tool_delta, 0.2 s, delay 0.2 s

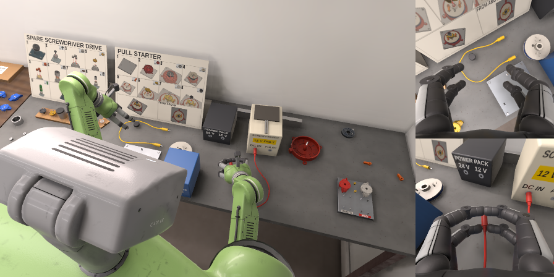R 76 922 598, -12 59 80, 99 1 14, 0, tips 19 -5 129, 18 5 129, -18 11 130, -18 -12 130. L -353 831 764, 31 90 30, 69 0 -72, 75, tips 18 46 147, 18 -45 147, -18 -45 147, -18 45 147. Base. Camera 981, -1 79 62, 100 2 0

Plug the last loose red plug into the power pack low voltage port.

R526471542472500519500t500515488i500477481m500473479r500527480 L500500500500500500501t500500500i500499500m500499500r500501500 B500500500
